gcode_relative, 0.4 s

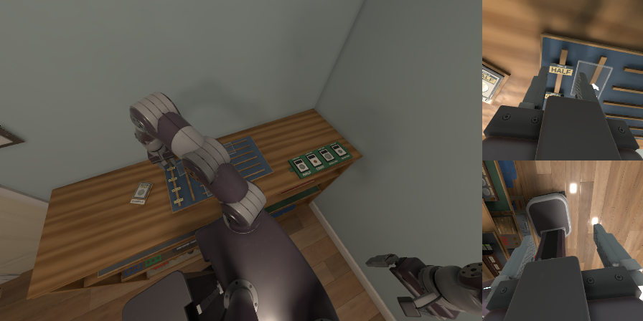R 302 -174 193, 0 0 -100, 0 -100 0, 94. L -110 611 53, 1 -1 -100, 99 -13 1, 46. Base. Head 59 56. Camera -25 63 735, 29 47 -83, 85 -52 0

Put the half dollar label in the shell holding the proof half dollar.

T2 G91 G1 X-2.5 Y1.7 Z-3.8 A0.0 B0.0 C0.4 S45.6
